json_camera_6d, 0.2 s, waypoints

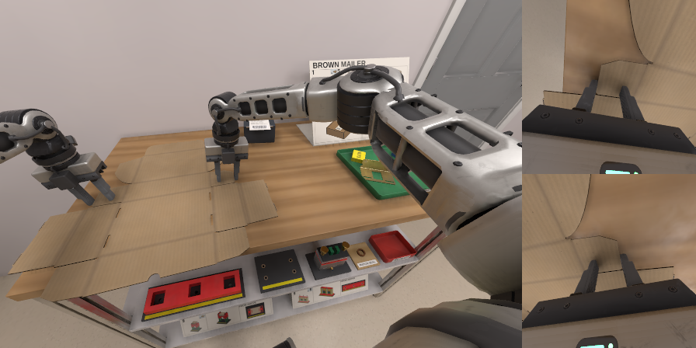R -102 7 565, -9 78 62, 96 -9 26, 40. L -431 63 498, 9 74 66, 96 -23 14, 41. Base. Head -22 40. Camera 1234, 0 -77 -64
{"right": {"position": [-0.102, 0.007, 0.565], "rotation": [-0.257, -0.621, 0.740, 0.962, -0.093, 0.256], "gripper": 0.040}, "left": {"position": [-0.431, 0.063, 0.498], "rotation": [-0.257, -0.627, 0.735, 0.962, -0.235, 0.136], "gripper": 0.041}, "base": [0.000, 0.000, 0.000], "head": [-0.389, 0.699]}

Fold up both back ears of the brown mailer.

{"right": {"position": [-0.088, -0.005, 0.583], "rotation": [-0.296, -0.616, 0.730, 0.950, -0.112, 0.290], "gripper": 0.040}, "left": {"position": [-0.409, 0.058, 0.504], "rotation": [-0.292, -0.619, 0.729, 0.952, -0.263, 0.157], "gripper": 0.040}, "base": [0.000, 0.000, 0.000], "head": [-0.388, 0.699]}
